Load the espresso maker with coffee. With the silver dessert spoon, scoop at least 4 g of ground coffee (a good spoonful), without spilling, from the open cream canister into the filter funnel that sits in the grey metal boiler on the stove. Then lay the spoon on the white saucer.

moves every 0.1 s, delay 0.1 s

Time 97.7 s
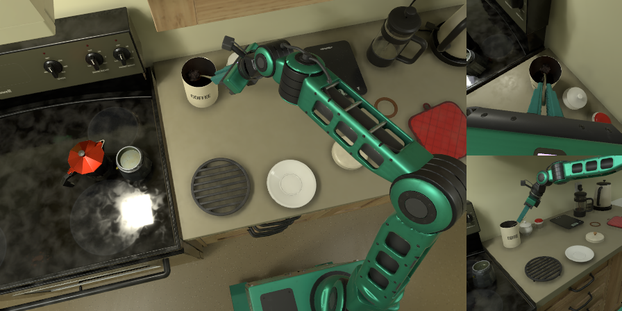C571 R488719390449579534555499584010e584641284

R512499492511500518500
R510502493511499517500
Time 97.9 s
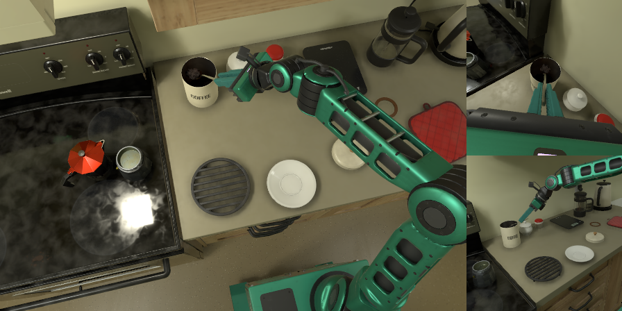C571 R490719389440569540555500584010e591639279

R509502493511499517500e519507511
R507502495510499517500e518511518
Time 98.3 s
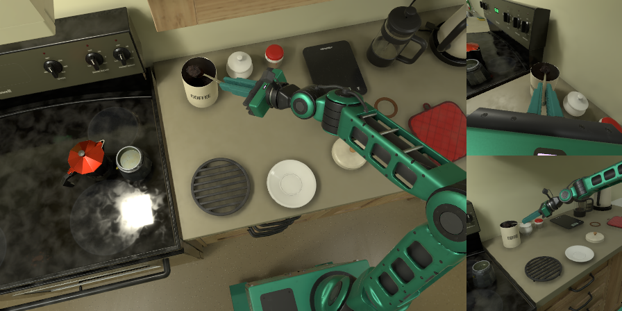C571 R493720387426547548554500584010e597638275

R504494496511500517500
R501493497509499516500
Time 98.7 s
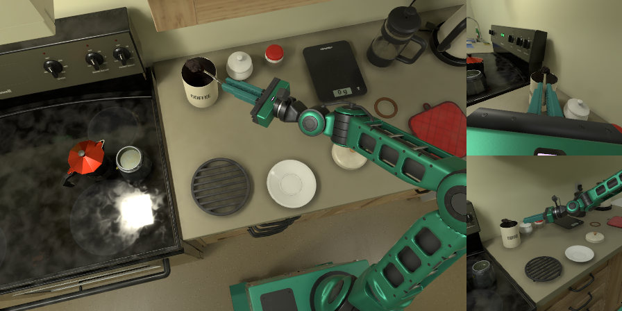C571 R494718386418522553554501584010e606643282

R490495486504497506500
R485496478502496503500
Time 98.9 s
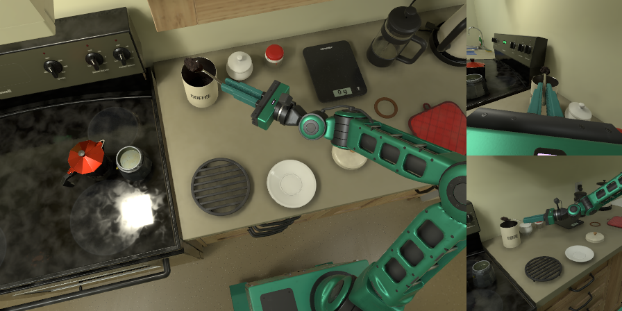C571 R493717384416515553553501585010e610646286

R480498472501494501500
R477497467501493500500
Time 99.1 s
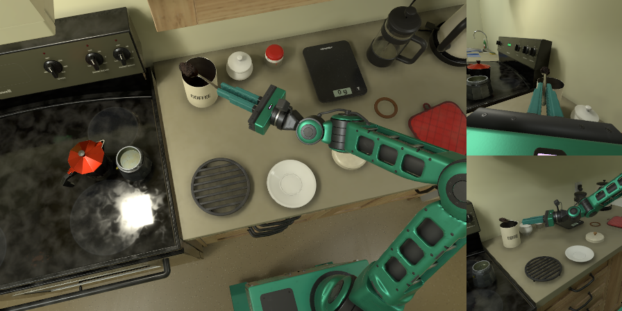C571 R489717380414513550551501586010e610647288

R474498463500492500500
R471498460500491501500
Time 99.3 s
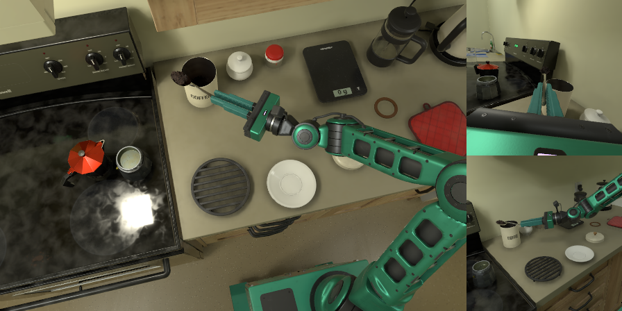C571 R484717373412513546546500589010e609647287

R471499461500491500500
R472500462500491500500
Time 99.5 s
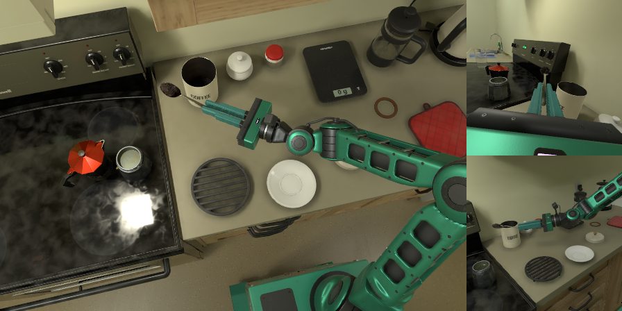C571 R478717365409513540541500591010e607646287

R472500461500492500500
R473505463500492499500
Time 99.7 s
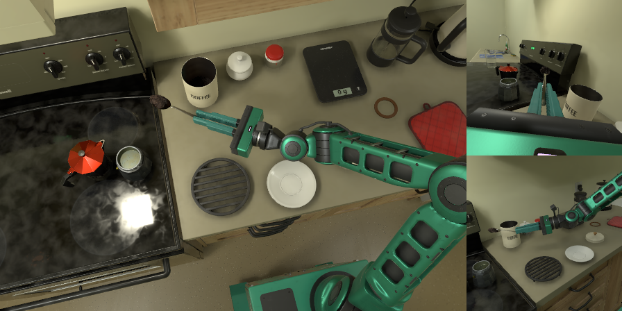C571 R472718358407513535535500594010e605646288

R473507463499492498500e492512522
R475511466499492497500e492513523
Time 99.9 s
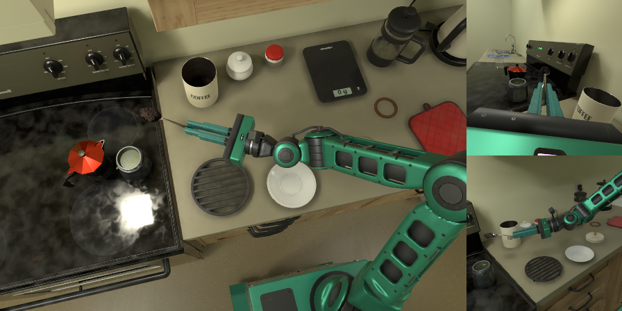C571 R467719350406514530530500595010e602646288

R475513465499492497500e489513524
R475514466500493497500e487513524
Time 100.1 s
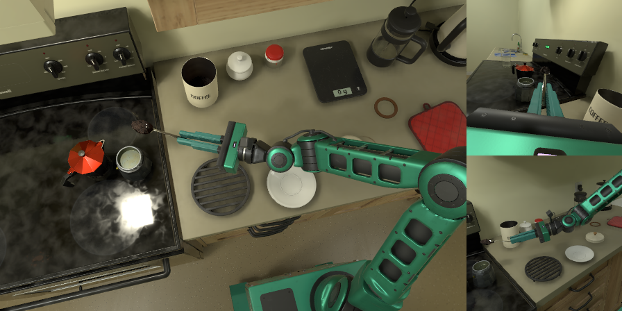C571 R461722343404516524525500597010e601646290

R476513469500493497500e487513523
R482509476499495497500e489512521
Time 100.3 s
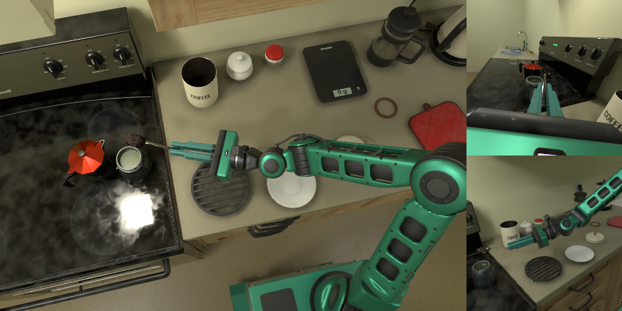C571 R456725337404519520520500598010e598647292

R488506484499496498500
R495502491
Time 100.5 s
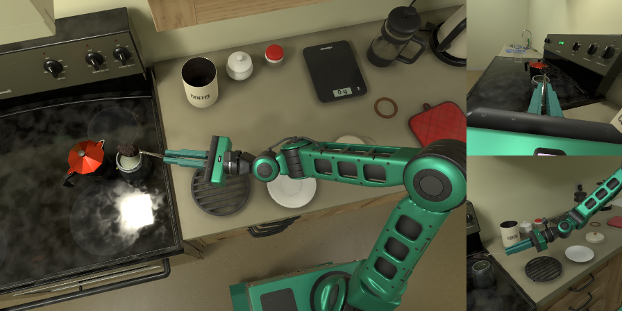C571 R452727332404521516517501599010e595648294

R498500496
hold
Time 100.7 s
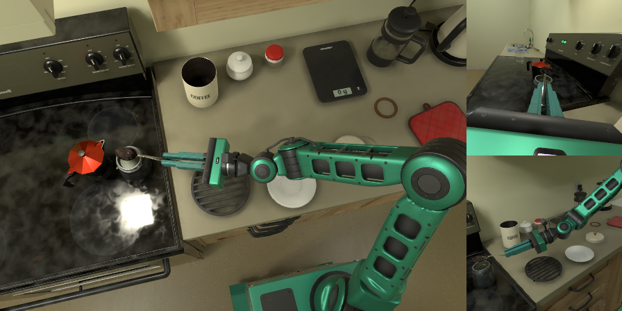C571 R451728331403521515515501599010e594648295

hold
hold
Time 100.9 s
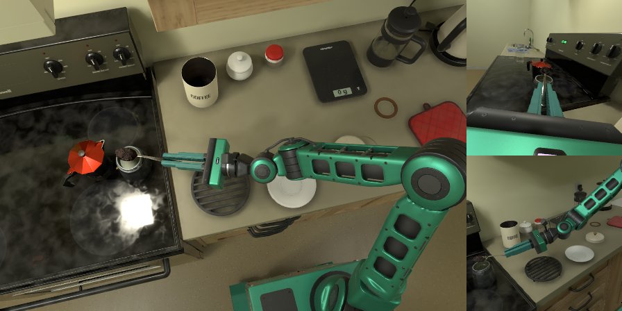C571 R451728331403521515515501599010e594648295

hold
hold
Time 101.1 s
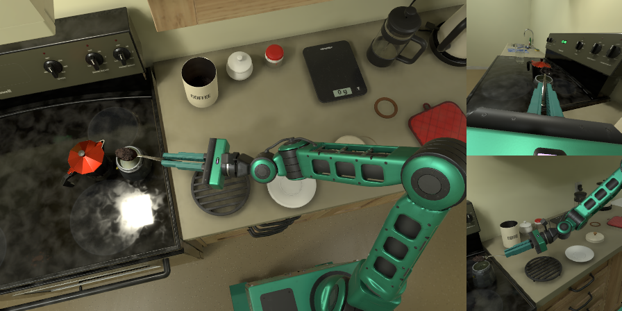C571 R451728331403521515515501599010e594648295

R501497499
hold
hold
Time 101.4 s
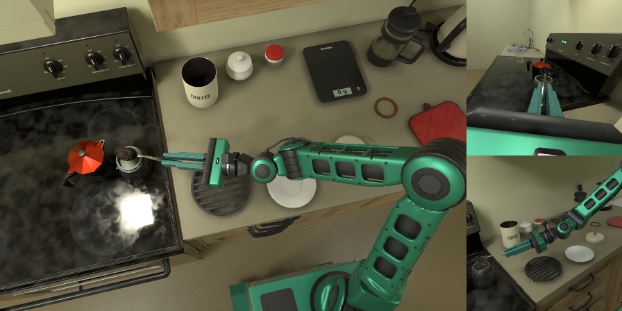C571 R451728331403521515515501599010e594648295

hold
R500497499502500498500
R501496500503500495500
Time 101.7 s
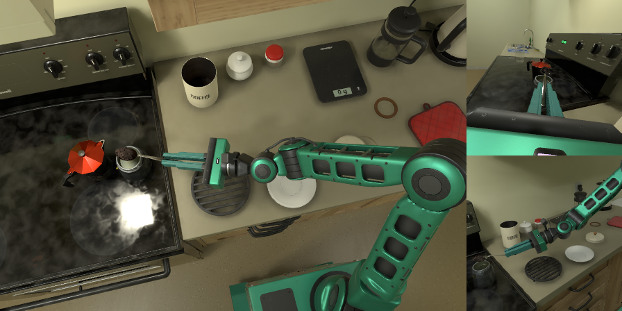C571 R451728331403521515515501599010e594648294

R501494500506499490500
R502492501508499485500
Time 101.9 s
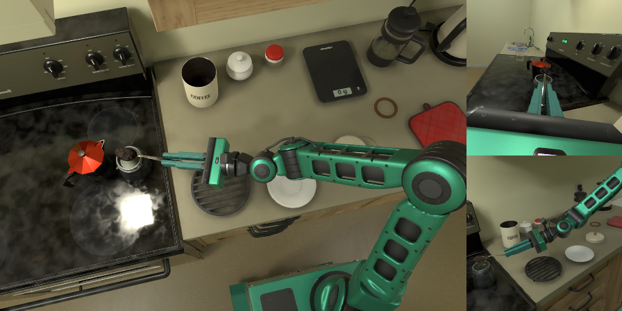C571 R451727331404524515515498599010e593646291

R501489501511498481500
R501488502513498479500
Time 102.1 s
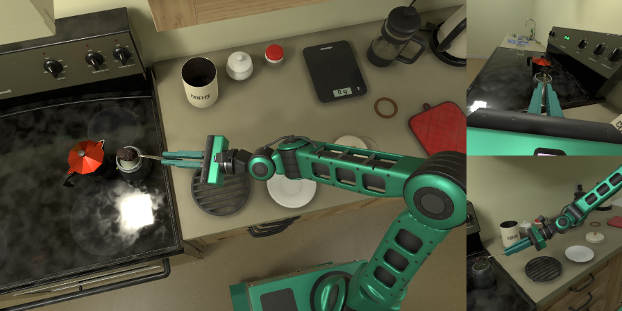C571 R452726332407532515513492599010e590641283

R500489503516497481500
R499490503518495484500
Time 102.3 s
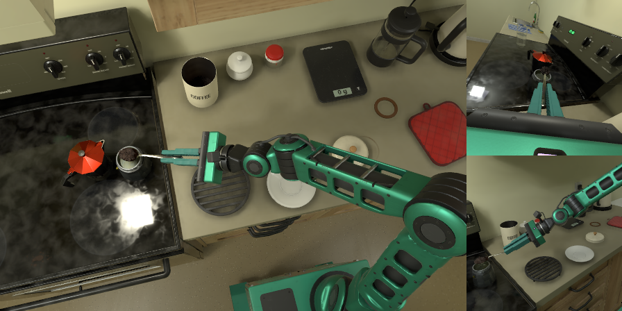C571 R452725333412544517510481598010e585635271

R499492504520493488500
R498492503522491489500
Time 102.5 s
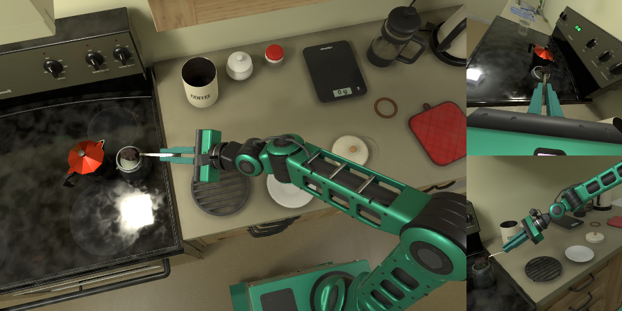C571 R451723333417552520504469595010e582633264

R498492503523491490500
R498492502523490491500
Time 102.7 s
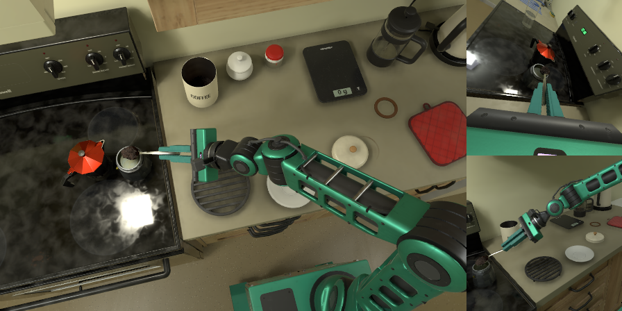C571 R451722334420556523494455589010e580632261

R498492501522490492500
R499494501522490492500
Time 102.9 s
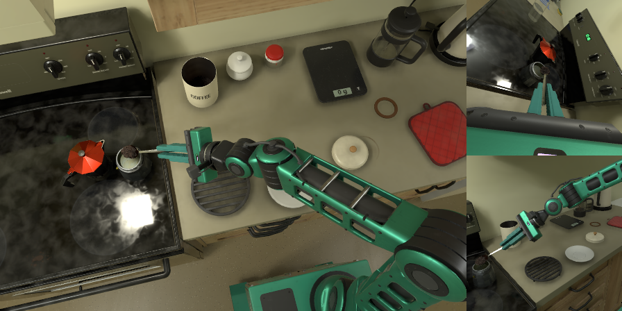C571 R450720335422557527485442580010e578631258

R497494499522489493500
R498494498523488494500
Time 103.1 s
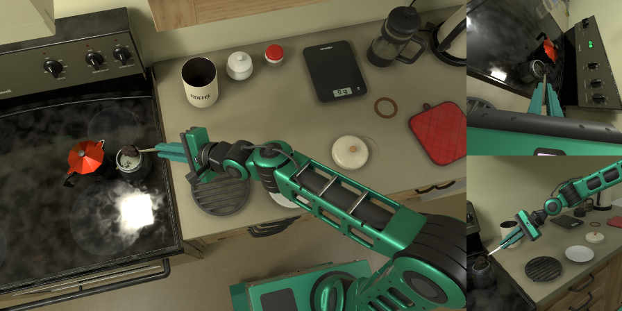C571 R450719335424557530476432569010e577631256

R498494497522488495500
R499494497522488495500
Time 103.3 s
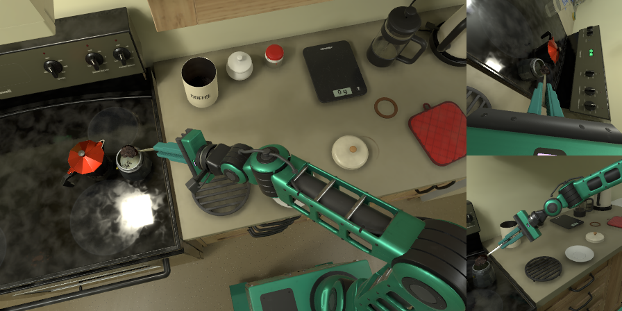C571 R449719335424556533467423554010e576630254

R499495497523487495500
R499496496524487495500
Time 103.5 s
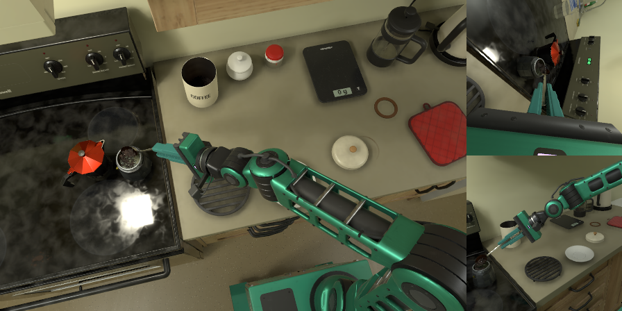C571 R448718335423553535460417539010e575630252

R499496495525486496500
R499496496524486496500
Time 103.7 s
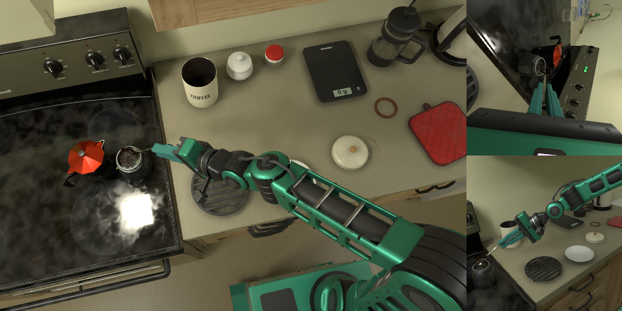C571 R448718335421550536454414520010e575630251

R500497497521487497500
R500497497517489498500
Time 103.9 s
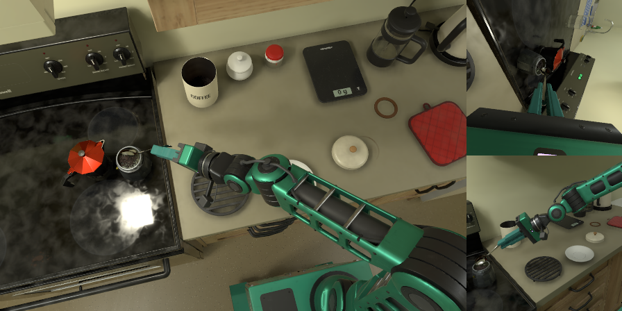C571 R448717334419546536450413500010e575630251

R501498497513492499500
R501498497508496499500
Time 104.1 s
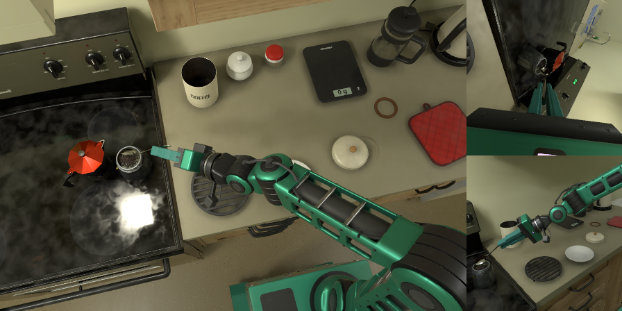C571 R448717334417543536449415485010e576630253

R501496498502499500500
R501494499496502502500
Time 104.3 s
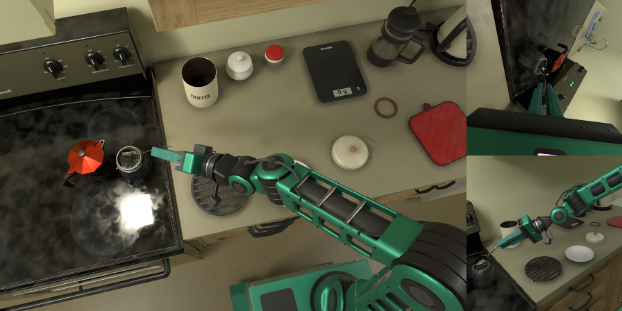C571 R448717333416542535449417478010e576630253

R502490500489506504500
R503487500484509505500
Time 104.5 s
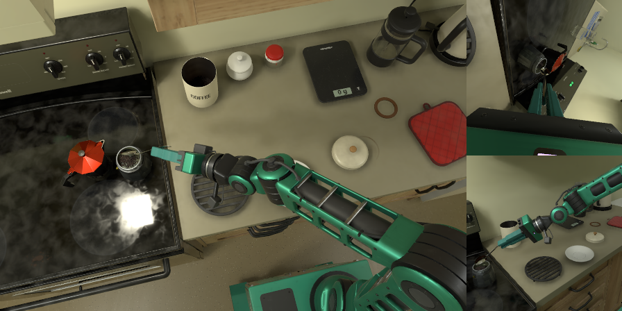C571 R448716333416542535450416480010e576630253

R509483501479511505500
R518483502475511505500
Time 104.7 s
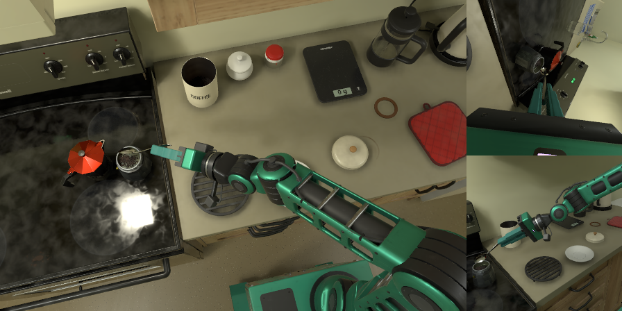C571 R448714334417543536452413492010e575630250

R533483500474507503500
R547488500475502501500
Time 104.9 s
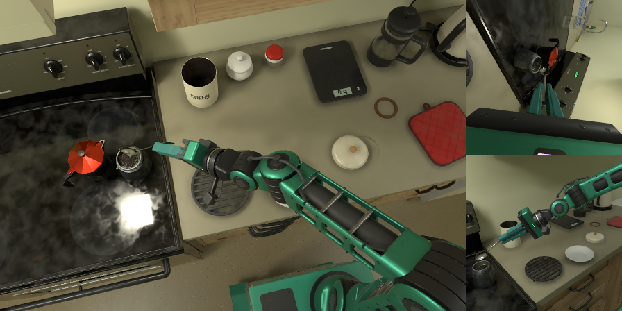C571 R451711334418546535455412511010e575629245

R556491500477498500500
R558493500477497500500
